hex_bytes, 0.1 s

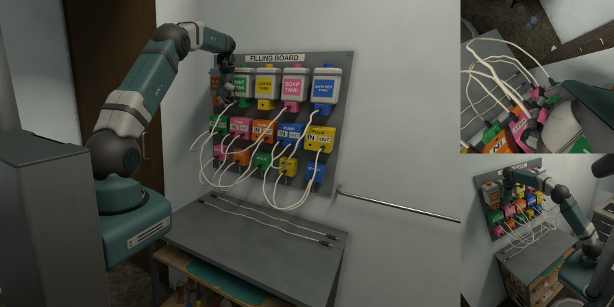R 24 105 1081, 62 78 -7, -68 59 44, 0, tips 24 35 106, 24 51 109, 6 44 69. Base. Camera 591, 1 28 96, 100 -3 0

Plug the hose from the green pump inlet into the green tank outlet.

82C8007F47F57E37F3FF9800800800800800800800800800804800801
